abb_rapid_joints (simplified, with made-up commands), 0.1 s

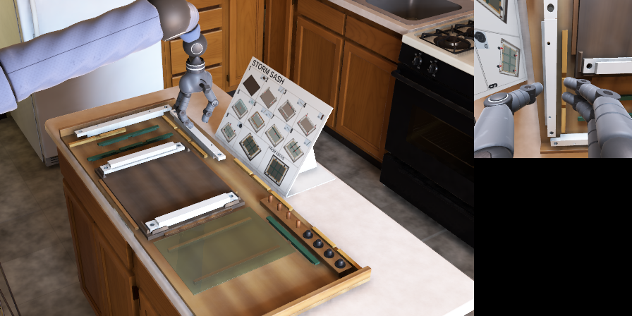R joints 100 2 -121 68 -65 20 -14, 896 89 94, -1 0 -100, -99 13 1, 37, tips 0 -30 177, 15 29 178, -15 29 178. Torso joints 836. Base. Camera -60 -1521 1150, 48 69 -54, 82 -57 1
MoveAbsJ [100.0,1.7,-120.6,68.1,-65.3,20.3,-14.2], v10, fine, tool0;
g_MoveTo 36.6;
Set_thumb [0.0,-30.3,176.9];
Set_index [15.2,28.9,178.1];
Set_middle [-15.2,28.7,178.4];
Set_torso [836.4];
Set_base [0.0,0.0,0.0];

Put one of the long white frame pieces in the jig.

MoveAbsJ [98.3,-0.5,-122.1,64.6,-63.8,20.5,-18.2], v200, fine, tool0;
g_MoveTo 36.8;
Set_thumb [0.0,-30.3,176.8];
Set_index [15.2,28.7,178.1];
Set_middle [-15.2,29.5,178.3];
Set_torso [838.2];
Set_base [0.0,0.1,0.0];
